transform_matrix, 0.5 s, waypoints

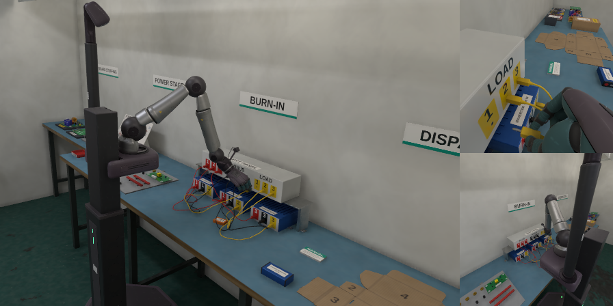R 511 -332 174, 53 0 -85, -2 -100 -1, 1, tips 15 36 124, 16 58 125, 6 45 63, -10 43 56, -22 41 51. Base. Camera -727 -1516 887, 65 70 -29, 74 -67 5
matrix: 0.848 -0.023 0.529 0.511 -0.025 -1.000 -0.004 -0.332 0.529 -0.010 -0.848 0.174; gripper: 0.001; thumb: 0.015 0.036 0.124; index: 0.016 0.058 0.125; middle: 0.006 0.045 0.063; ring: -0.010 0.043 0.056; little: -0.022 0.041 0.051
base: 0.000 0.000 0.000

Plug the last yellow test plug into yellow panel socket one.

matrix: 0.846 -0.026 0.532 0.533 -0.027 -1.000 -0.006 -0.332 0.532 -0.009 -0.847 0.175; gripper: 0.000; thumb: 0.017 0.053 0.118; index: 0.019 0.043 0.118; ring: -0.010 0.042 0.056; little: -0.021 0.041 0.051
